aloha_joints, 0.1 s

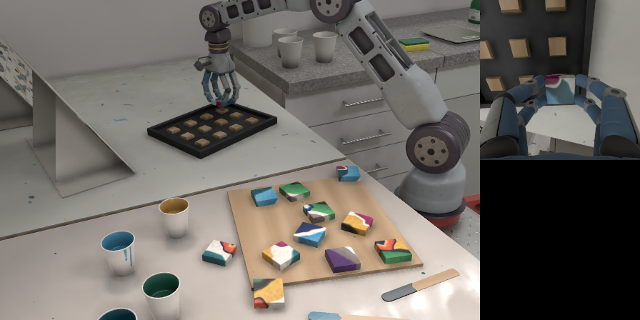R joints 54 36 71 0 73 12, 698 -530 949, 1 0 -100, 40 -92 1, 44, tips 18 -29 146, 18 30 146, -18 30 146, -18 -29 146. Torso joints 269. Camera 1116 844 1484, -29 -84 -47, -94 34 -5
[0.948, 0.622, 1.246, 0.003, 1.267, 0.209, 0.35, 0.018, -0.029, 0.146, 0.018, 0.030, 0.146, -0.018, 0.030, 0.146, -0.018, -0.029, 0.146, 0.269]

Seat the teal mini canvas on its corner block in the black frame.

[0.944, 0.623, 1.274, 0.003, 1.238, 0.212, 0.23, 0.018, -0.025, 0.145, 0.018, 0.024, 0.145, -0.018, 0.025, 0.145, -0.018, -0.024, 0.146, 0.269]
